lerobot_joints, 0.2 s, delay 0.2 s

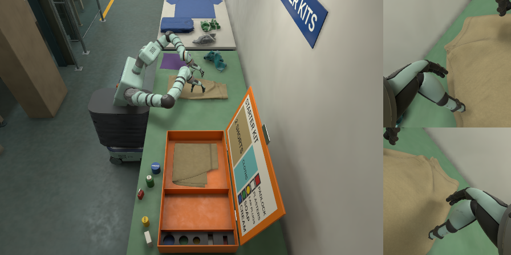R joints 127 64 -74 108 -138 102 -137, 627 -102 66, 0 0 -100, 100 0 0, 75, tips 13 -4 105, 18 83 105, 4 83 105. L joints 142 63 -95 107 105 -86 103, 629 91 65, 0 0 -100, -100 0 0, 75, tips 12 5 104, 18 -83 105, 4 -83 106. Torso joints 31. Base. Camera 553 -1533 1238, 1 67 -74, 100 -2 0
{"right_j1.pos": 126.8, "right_j2.pos": 63.9, "right_j3.pos": -74.2, "right_j4.pos": 108.4, "right_j5.pos": -138.2, "right_j6.pos": 101.6, "right_j7.pos": -137.1, "right_grip.pos": 92, "right_thumb_x.pos": 12.9, "right_thumb_y.pos": -4.3, "right_thumb_z.pos": 104.6, "right_index_x.pos": 17.9, "right_index_y.pos": 83.2, "right_index_z.pos": 105.4, "right_middle_x.pos": 3.7, "right_middle_y.pos": 82.6, "right_middle_z.pos": 104.9, "left_j1.pos": 142.4, "left_j2.pos": 62.9, "left_j3.pos": -94.9, "left_j4.pos": 107.2, "left_j5.pos": 105.2, "left_j6.pos": -86.4, "left_j7.pos": 102.8, "left_grip.pos": 93, "left_thumb_x.pos": 12.4, "left_thumb_y.pos": 4.6, "left_thumb_z.pos": 104.3, "left_index_x.pos": 17.7, "left_index_y.pos": -82.9, "left_index_z.pos": 105.0, "left_middle_x.pos": 3.5, "left_middle_y.pos": -83.5, "left_middle_z.pos": 105.8, "t1.pos": 31.3, "forward.pos": 0.0, "left.pos": 0.0, "turn_left.pos": 0.0}

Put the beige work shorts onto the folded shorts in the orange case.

{"right_j1.pos": 124.2, "right_j2.pos": 64.5, "right_j3.pos": -74.9, "right_j4.pos": 111.2, "right_j5.pos": -140.1, "right_j6.pos": 100.1, "right_j7.pos": -133.9, "right_grip.pos": 92, "right_thumb_x.pos": 12.9, "right_thumb_y.pos": -4.3, "right_thumb_z.pos": 104.6, "right_index_x.pos": 17.8, "right_index_y.pos": 82.6, "right_index_z.pos": 105.4, "right_middle_x.pos": 3.7, "right_middle_y.pos": 82.8, "right_middle_z.pos": 104.9, "left_j1.pos": 139.5, "left_j2.pos": 62.7, "left_j3.pos": -95.4, "left_j4.pos": 109.9, "left_j5.pos": 100.5, "left_j6.pos": -84.0, "left_j7.pos": 105.3, "left_grip.pos": 93, "left_thumb_x.pos": 12.6, "left_thumb_y.pos": 4.3, "left_thumb_z.pos": 104.4, "left_index_x.pos": 17.6, "left_index_y.pos": -82.9, "left_index_z.pos": 105.0, "left_middle_x.pos": 3.6, "left_middle_y.pos": -83.7, "left_middle_z.pos": 105.8, "t1.pos": 31.3, "forward.pos": 0.0, "left.pos": 0.0, "turn_left.pos": 0.0}
